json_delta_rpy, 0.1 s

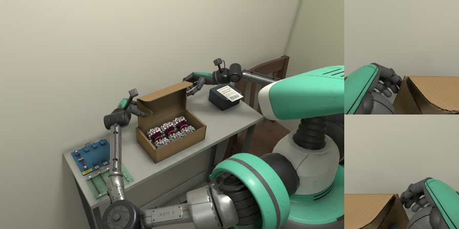R 621 -40 1009, 8 78 -62, 100 -8 2, 35, tips 14 27 123, 21 74 125, 4 80 125, -13 80 122, -27 81 109. L 615 184 1007, 8 -78 -62, -100 -9 -2, 49, tips 13 -16 124, 21 -80 126, 4 -81 126, -12 -80 122, -27 -82 109. Base. Camera -170 584 1731, 62 -44 -65, -56 -83 2

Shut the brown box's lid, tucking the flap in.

{"right": {"position": {"x": 0.9, "y": 7.2, "z": -0.3}, "rotation": {"roll": -0.3, "pitch": 0.1, "yaw": 1.3}, "grip": 0.09, "thumb": {"thumb_x": 0.2, "thumb_y": 1.3, "thumb_z": -0.1}, "index": {"index_x": 0.0, "index_y": -2.5, "index_z": -0.4}, "middle": {"middle_x": 0.0, "middle_y": -2.0, "middle_z": -0.1}, "ring": {"ring_x": 0.1, "ring_y": -2.4, "ring_z": 0.0}, "little": {"little_x": 0.0, "little_y": -2.6, "little_z": 0.0}}, "left": {"position": {"x": 0.9, "y": -6.5, "z": 0.3}, "rotation": {"roll": 0.6, "pitch": 0.0, "yaw": -1.3}, "grip": 0.19, "thumb": {"thumb_x": 0.4, "thumb_y": -7.2, "thumb_z": -1.7}, "index": {"index_x": 0.0, "index_y": 4.5, "index_z": -0.6}, "middle": {"middle_x": 0.0, "middle_y": 2.7, "middle_z": 0.0}, "ring": {"ring_x": 0.0, "ring_y": 1.2, "ring_z": 0.0}}}
